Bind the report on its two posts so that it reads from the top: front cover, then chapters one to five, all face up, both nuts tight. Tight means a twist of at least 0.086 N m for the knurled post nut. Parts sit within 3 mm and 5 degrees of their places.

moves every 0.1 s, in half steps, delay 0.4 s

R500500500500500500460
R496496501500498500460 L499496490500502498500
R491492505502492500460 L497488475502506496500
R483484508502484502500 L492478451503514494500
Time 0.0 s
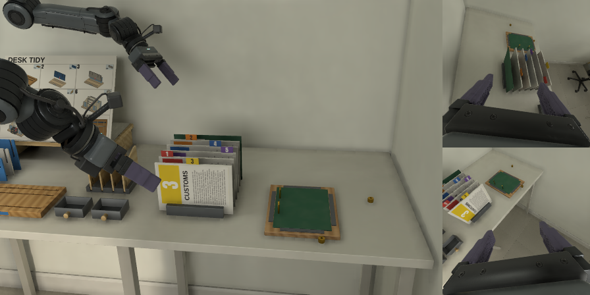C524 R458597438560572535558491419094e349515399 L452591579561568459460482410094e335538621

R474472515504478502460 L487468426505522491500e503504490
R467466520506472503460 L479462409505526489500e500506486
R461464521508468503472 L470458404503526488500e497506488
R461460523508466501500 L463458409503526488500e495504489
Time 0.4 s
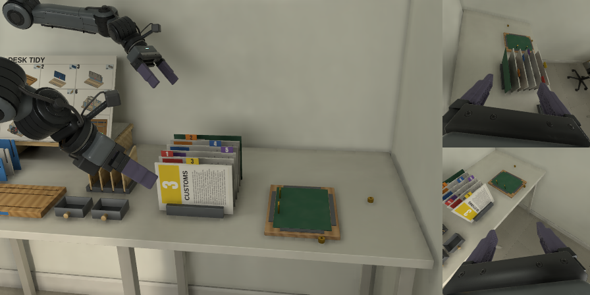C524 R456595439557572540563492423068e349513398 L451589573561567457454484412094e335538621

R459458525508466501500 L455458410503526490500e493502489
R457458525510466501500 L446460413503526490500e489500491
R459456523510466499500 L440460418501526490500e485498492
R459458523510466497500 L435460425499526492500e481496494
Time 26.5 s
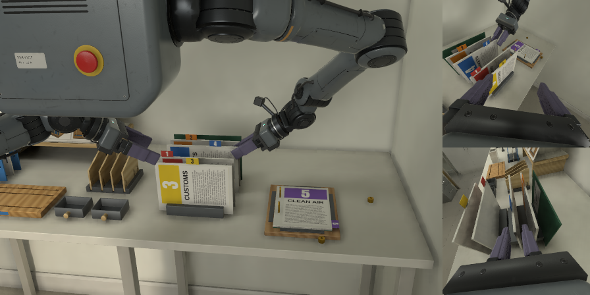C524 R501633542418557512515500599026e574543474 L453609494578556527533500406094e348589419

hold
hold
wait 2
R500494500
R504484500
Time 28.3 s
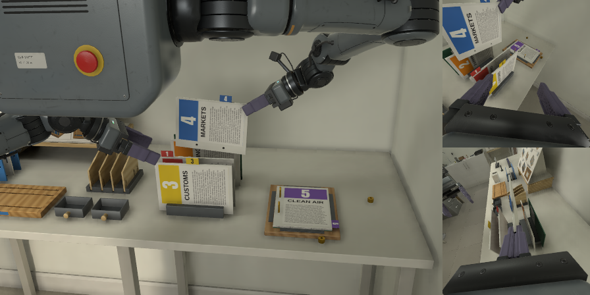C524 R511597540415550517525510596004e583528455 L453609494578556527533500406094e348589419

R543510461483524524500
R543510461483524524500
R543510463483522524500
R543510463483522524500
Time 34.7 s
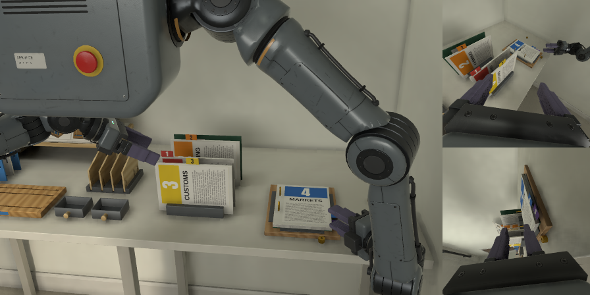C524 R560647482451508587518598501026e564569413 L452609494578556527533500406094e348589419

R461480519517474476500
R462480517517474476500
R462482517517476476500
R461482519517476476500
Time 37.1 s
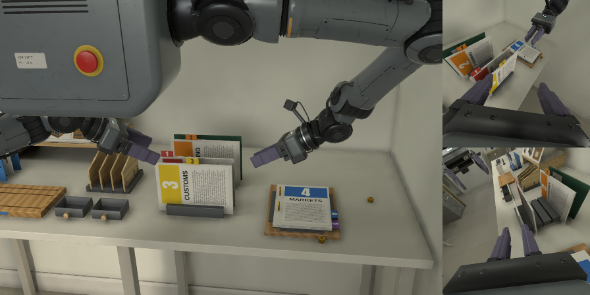C524 R512622506417553517526510596026e584533439 L453609494578556527533500406094e348589418

R461532507
R469524504
R481516504
R492508503
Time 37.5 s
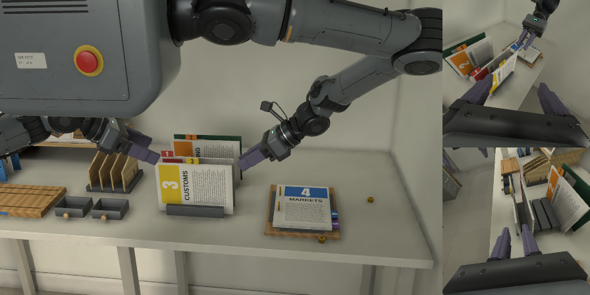C524 R503629511421560512515500599026e582542446 L453609494578556527533500406094e348589418

hold
hold
hold
R500500498500500500474
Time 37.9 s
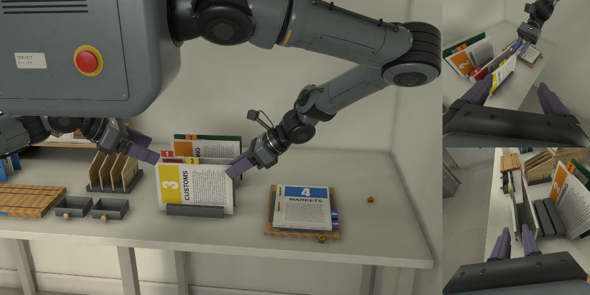C524 R497634512421561512515500599026e580546449 L453609494578556527533500406094e348589419

hold
R500500500
hold
hold
hold
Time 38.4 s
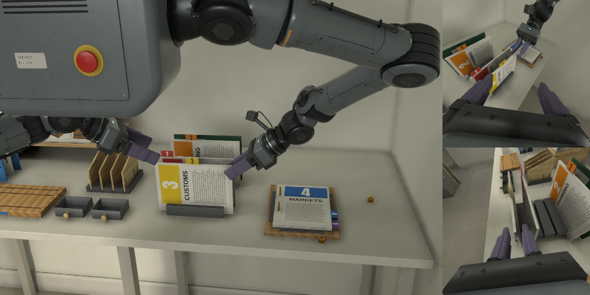C524 R497634512421561512515500599026e580546449 L453609494578556527533500406094e348589419

R502494500
R504484500
R508466499
R514444498498502502500
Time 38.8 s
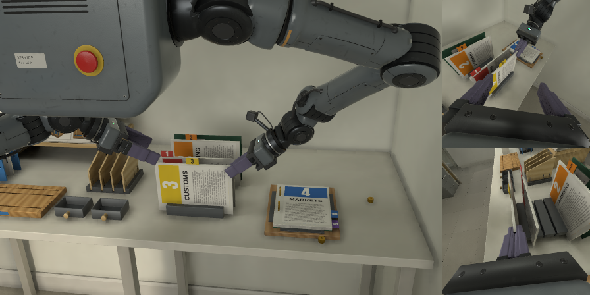C524 R497634512421561512515500599004e580546449 L453609494578556527533500406094e348589419

R518422498495506505500
R522404499495508509500
R525398497495508511500
R525396497493508511500
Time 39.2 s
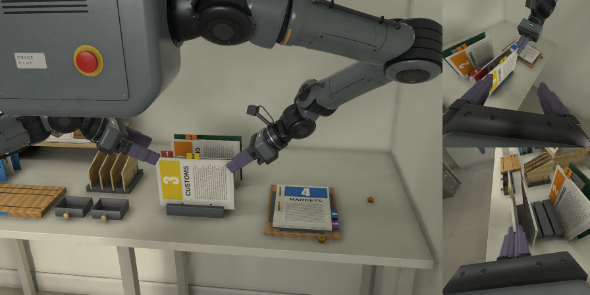C524 R499626512422561512515501599004e582541446 L452609494578556527533500406094e348589419

R525408495493510511500
R529428492490514515500
R536458488488518519500
R540486485485520522500
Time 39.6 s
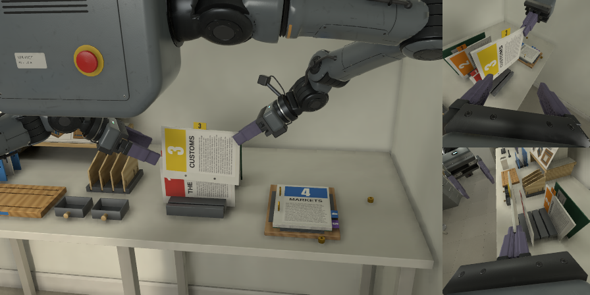C524 R504604511419556514522507597004e584528437 L453609494578556527533500406094e348589419

R542504483483522524500
R545510481483524524500
R545510481483524524500e495490477
R547512482483524524500
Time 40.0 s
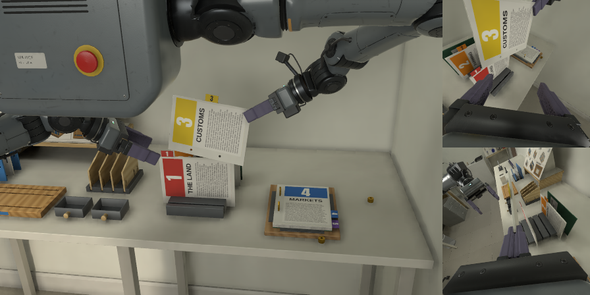C524 R512594509414547520532519593004e584519428 L453609494578556527533500406094e348589419

R546510484483522524500
R547510482483522524500
R546510484483524524500
R546512484483524524500
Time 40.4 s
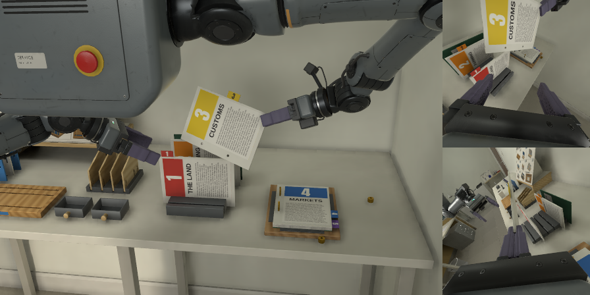C524 R522596505411534531543538582004e583516423 L453609494578556527533500406094e348589419

R544514483483524524500
R544516483483524524500
R538524485483524524500
R532536488483524524500
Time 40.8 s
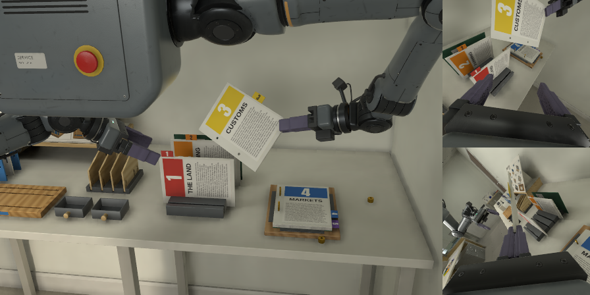C524 R532599501413523543548557567004e583515421 L453609494578556527533500406094e348589419

R526546489483524524500
R522552489483522524500
R520554488485522524500
R520554488485524524500
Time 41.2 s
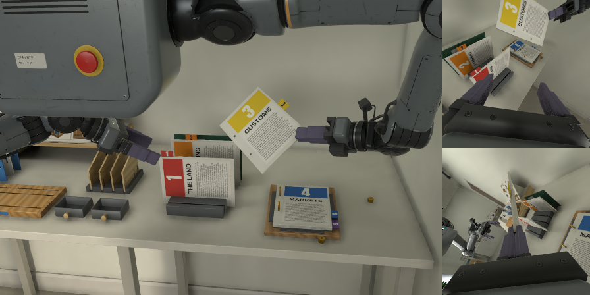C524 R541604497418515556547574549004e583520423 L453609494578556527533500406094e348589419

R520552488483524524500
R522554489483524524500e483576510
R522554489485524524500e477574493
R520554488485524524500e475568477
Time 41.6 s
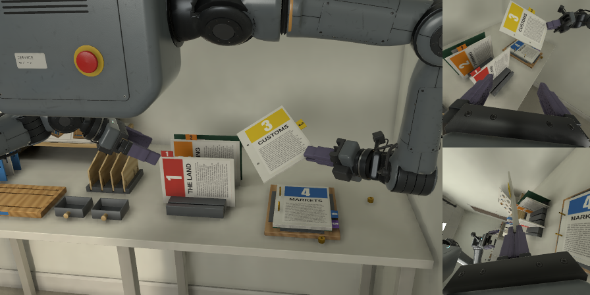C524 R546616495427509568539587530004e583535432 L453609494578556527533500406094e348589419

R522554489483524524500e472562464
R524556487483524524500e468558464
R522556489485522520500e466554466
R517554492488518515500e467552474
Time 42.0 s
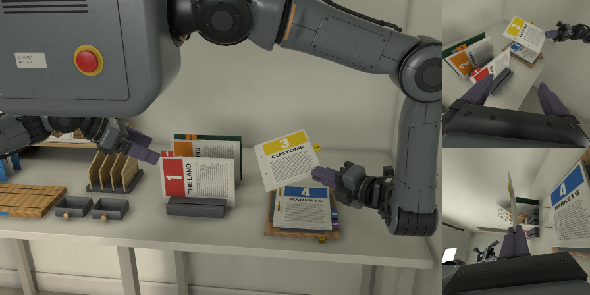C524 R551628492439507579526596512004e579551431 L453609494578556527533500406094e348589419

R511544495493512509500e470546480
R506532499e473538487
R502522500500502502500e481526492
R500510502e489512493
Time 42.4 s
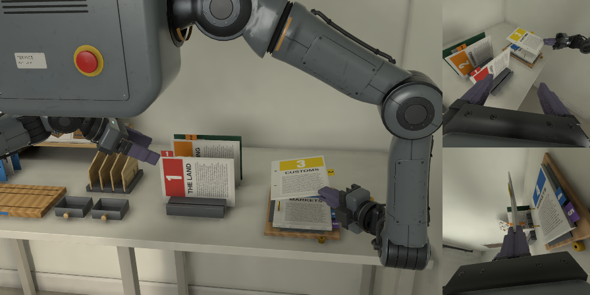C524 R555640489451508587512599497004e572562424 L452609494578556527533500406094e348589419

R500504500
R502500500
hold
hold
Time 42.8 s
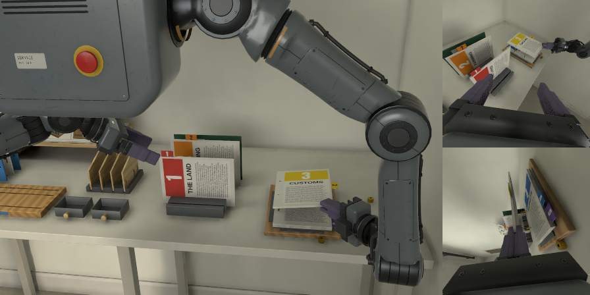C524 R556646489453508588510599496004e568568422 L453609494578556527533500406094e348589419

hold
R500502502
R500508502
R498514502502498500500e483518492
R498518500e479522489
R500522500e475524493
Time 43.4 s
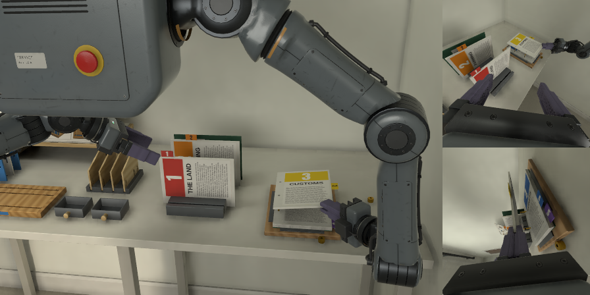C524 R556646489453509588510599496004e567569422 L453609494578556527533500406094e348589419

R500522502
R498524502
R500520500
R500512500
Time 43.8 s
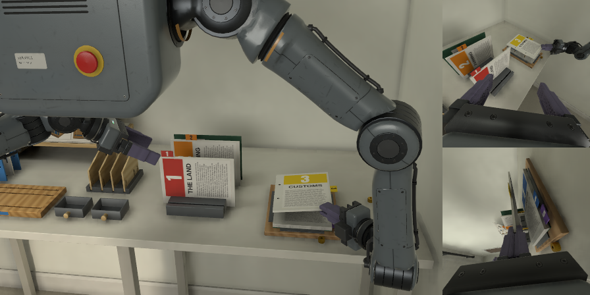C524 R556649489452508587510599496004e563574420 L453609494578556527533500406094e348589419

hold
hold
hold
hold
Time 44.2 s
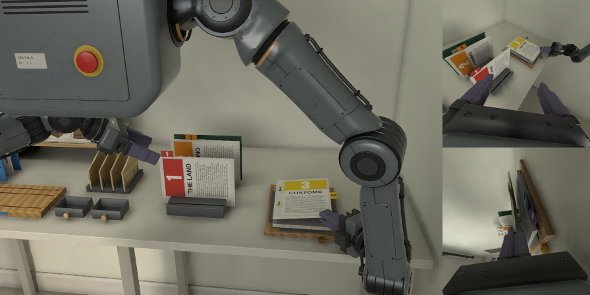C524 R556654489452508587510599496004e557580420 L452609494578556527533500406094e348589419

hold
R498496502
hold
hold
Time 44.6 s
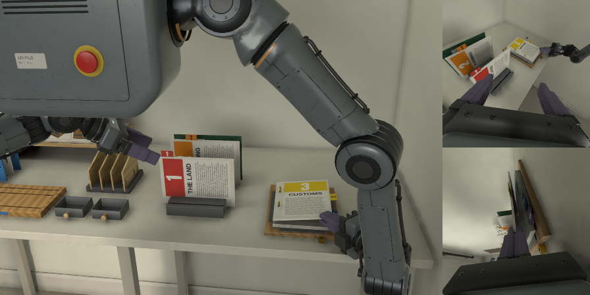C524 R556654489452508587510599496004e557579420 L453609494578556527533500406094e348589419

hold
R498500500500500500520
hold
hold
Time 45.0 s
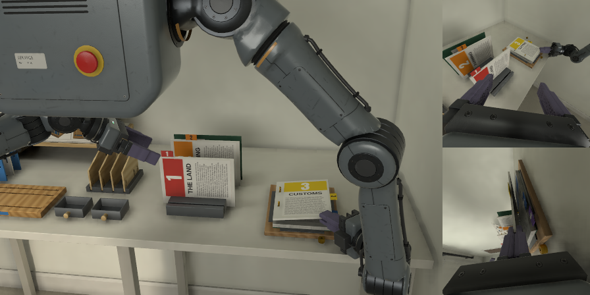C524 R556654489452508587510599496004e558579420 L453609494578556527533500406094e348589419

hold
hold
hold
hold
R505498493e497500490
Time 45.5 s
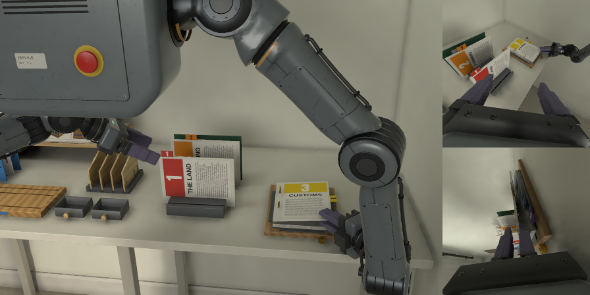C524 R556654489452509587510599496024e558579420 L453609494578556527533500406094e348589419

R510498485e494500483
R517494476e493502479
R522488470502498498503e493496475
R517470474507492493500e511480475
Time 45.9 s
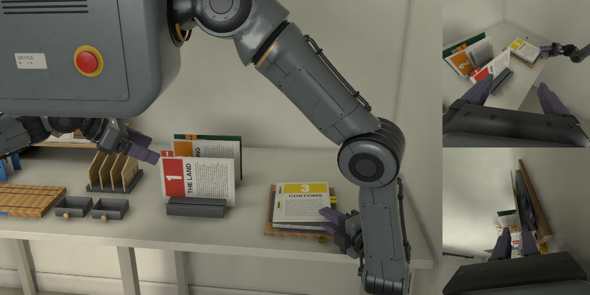C524 R556654489452508587510599496024e558579419 L453609494578556527533500406094e348589419

R508454485512486485500e530462484
R495450505515482480500e542454499
R483454524517480478503e545452512
R473466539519478478500e539458523
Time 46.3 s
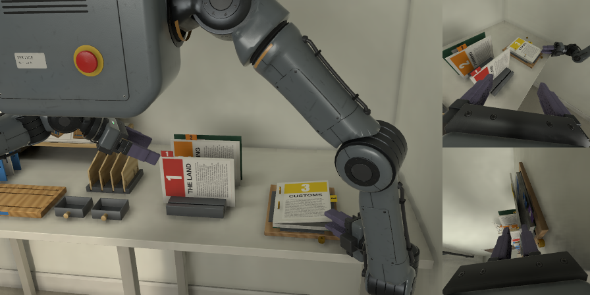C524 R559652484451508587511599497024e558577414 L452609494578556527533500406094e348589419

R466476544519476478500
R464480548519476478500
R468482550519476476500
R468482550517476476500
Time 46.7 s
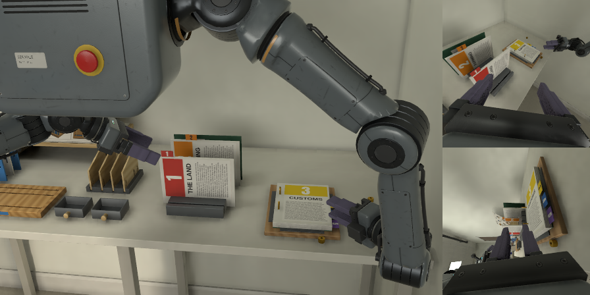C524 R558642486440506580526596512027e567566417 L453609494578556527533500406094e348588418

R468482548517478478500
R468482548519478476500
R468482546519478476500
R470482549517476476500
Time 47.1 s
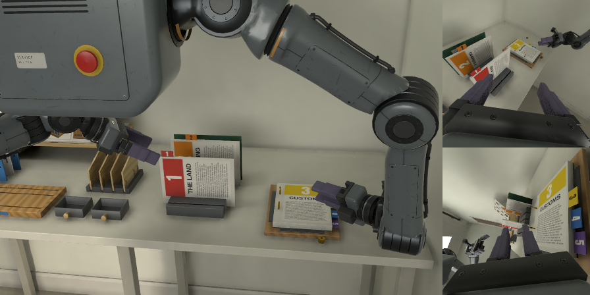C524 R550638497428507569538587531027e574560427 L453609494578556527533500406094e348589418

R468484548517476476500
R468484548519478476500
R468484546517478476500
R470482547517476476500
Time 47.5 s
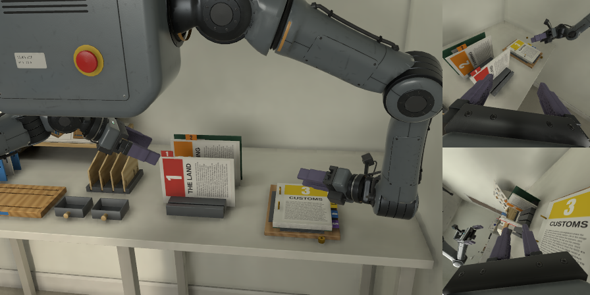C524 R542634508419511557545574550027e579552437 L453609494578556527533500406094e348589418

R472482549519476476500
R470484551519476476500
R468486548517478476500
R470484549517478476500
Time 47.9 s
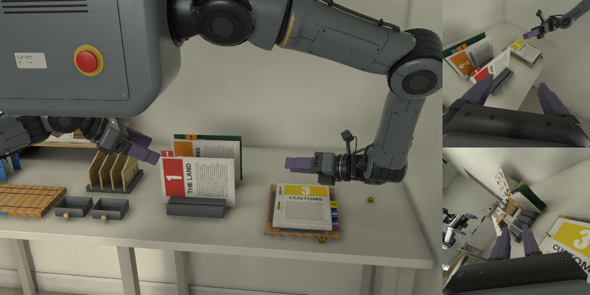C524 R535630518412519544547557567027e581545445 L452609494578556527533500406094e348589418

R472484549517476478500
R472484551519476478500
R470486551519478476500
R470488549517478476500
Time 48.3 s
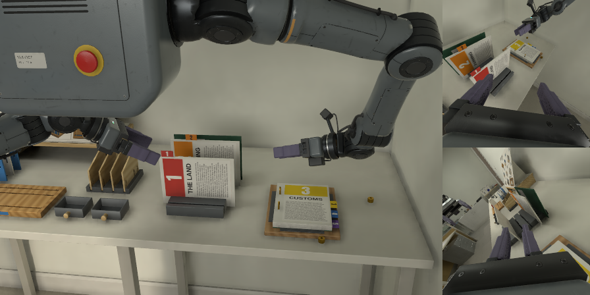C524 R528627529410530532542538582027e581540455 L453609494578556527533500406094e348589418

R470494547517478476500
R466506544517478478500
R461518538517480480500
R458528529512484483500
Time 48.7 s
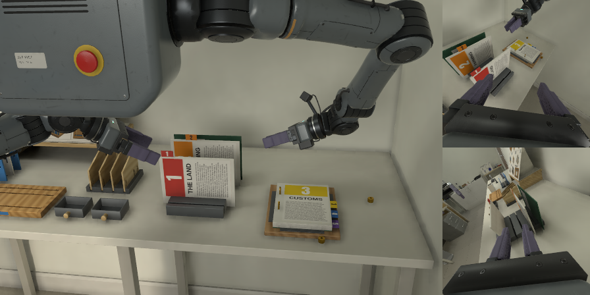C524 R522623540411541521531519593027e579536466 L453609494578556527533500406094e348589418

R457532519507490489500
R456530511
R459528507
R469520506
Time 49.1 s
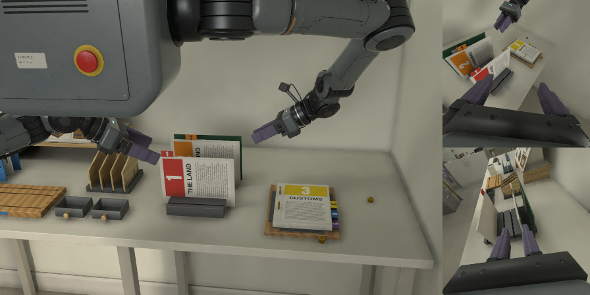C524 R514625549416553514518503598027e574535479 L453609494578556527533500406094e348589418

R481514504
R492506501
hold
hold
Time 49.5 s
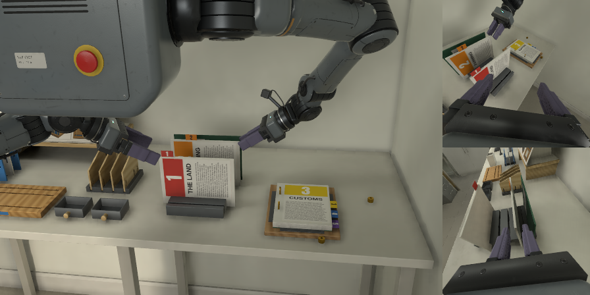C524 R504632551418555512515500599027e570538484 L453609494578556527533500406094e348589418

hold
R500500500500500500473
hold
hold
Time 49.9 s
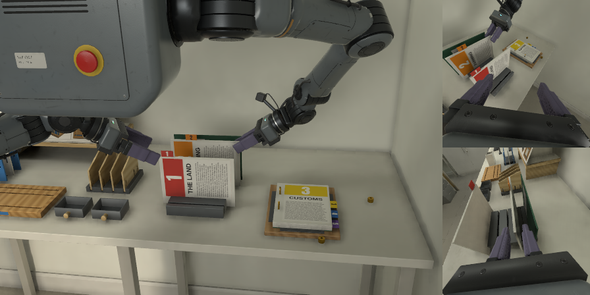C524 R503633552418555512515500599027e569539484 L453609494578556527533500406094e348589418

hold
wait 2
R500498500
R500488500
R500476500
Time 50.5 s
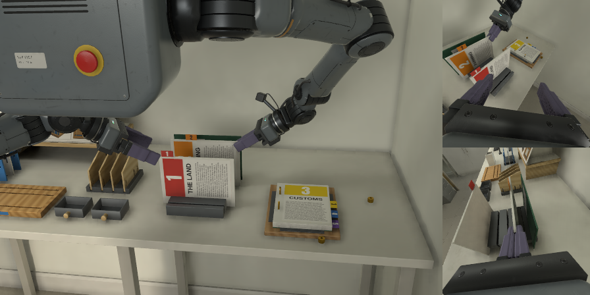C524 R503633552418555512515500599004e569539484 L453609494578556527533500406094e348589419

R502458498500500502500
R505448495499502506500
R516456484493508511500
R527474473488514517500
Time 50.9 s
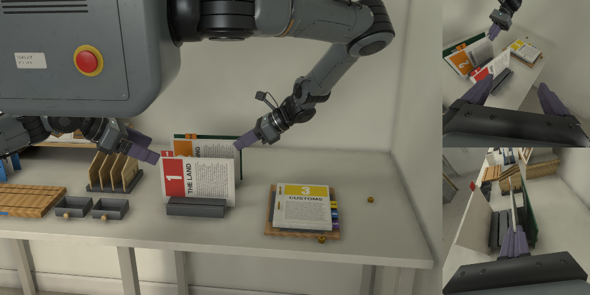C524 R503631552418556513515500599004e570537483 L452609494578556527533500406094e348589419

R535494464485520520500
R539506458485522522500
R542510457485522524500
R543510459483522524500
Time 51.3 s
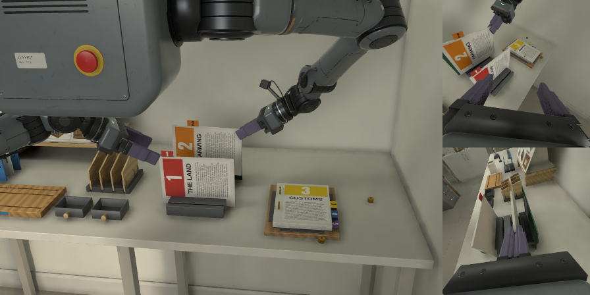C524 R506622548415551515521506598004e575534476 L453609494578556527533500406094e348589419

R543510459483524524500
R543510459483524524500
R546512457483522524500
R545512459483522524500
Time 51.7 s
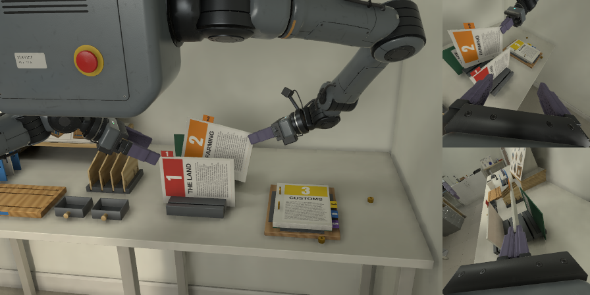C524 R515624539411538524535523591004e579539463 L453609494578556527533500406094e348589419

R543510459485524524500
R544510457485524524500
R543512459483522524500
R543512461483522524500
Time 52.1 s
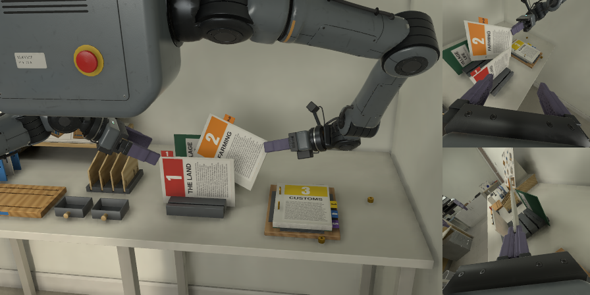C524 R525626530410526536544542579004e581543452 L453609494578556527533500406094e348589419

R539512462483524524500
R531512460483522524500
R525512461485522524500
R523512464485524524500
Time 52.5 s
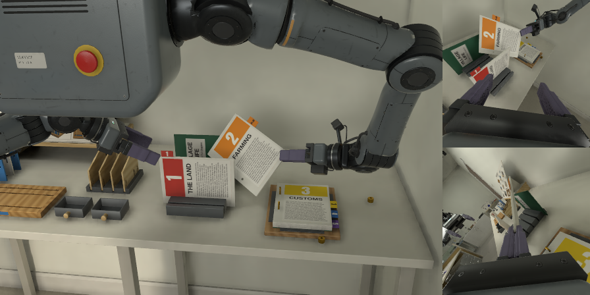C524 R535628521414516549548560564004e580547443 L453609494578556527533500406094e348589419

R521514464483524524500e487528474
R521514464483522524500
R523512464485522524500
R523512462485522524500
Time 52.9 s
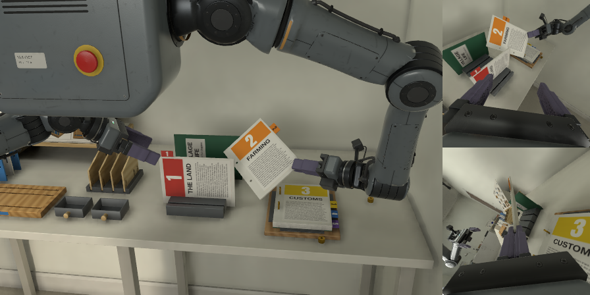C524 R542631513422509563546576547004e578553435 L453609494578556527533500406094e348589419

R523514462483522524500
R523514464483524524500
R523514462485524524500
R523514462485522524500e483514460
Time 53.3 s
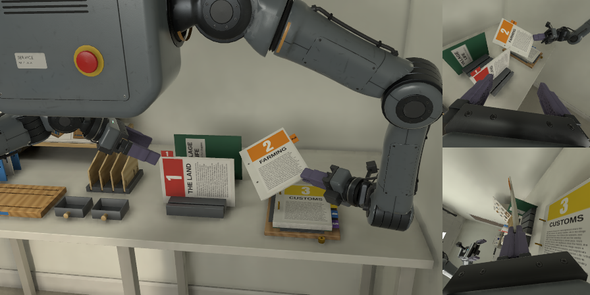C524 R547634504433505574538588528004e575558429 L453609494578556527533500406094e348589419

R521516462485522524500e481510455
R523518464485522522500e483508460
R518522472488516517500e481514472
R510526481493510511500
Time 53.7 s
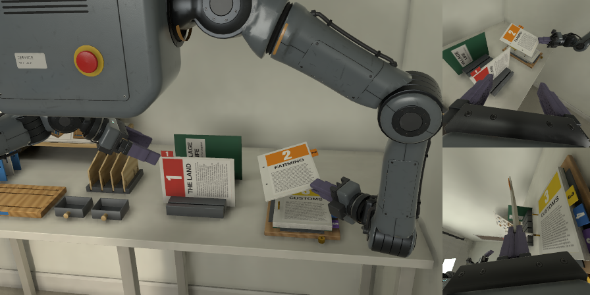C524 R552638496447504585524597510004e572561421 L453609494578556527533500406094e348589419

R505526493497506506500
R500522498
R500512500
R502504502
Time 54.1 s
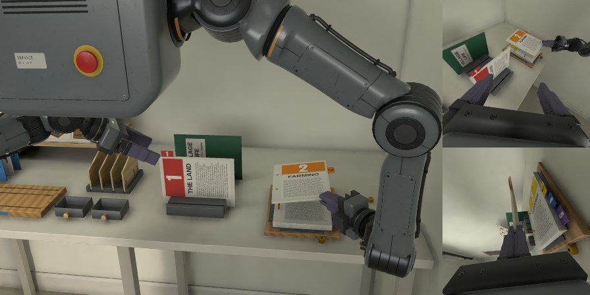C524 R556643489457507590512599498004e568564414 L453609494578556527533500406094e348588418

hold
R500500500
hold
hold
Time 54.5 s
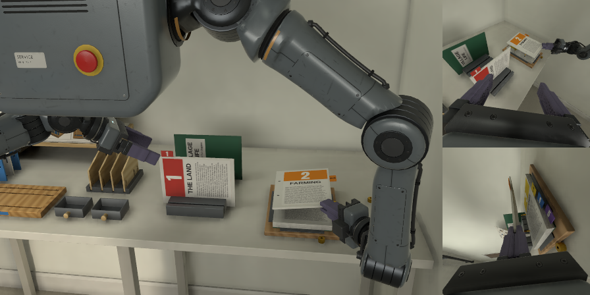C524 R556646489458507591511599497004e566567414 L453609494578556527533500406094e348588418

R500502500
R500508500
R500512498
R500516498
R500520500
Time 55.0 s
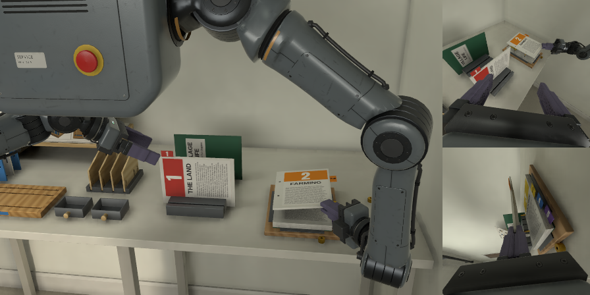C524 R556646489458507591511599497004e565568414 L453609494578556527533500406094e348588418

R498522500
R500520500
R500516500
R500512500
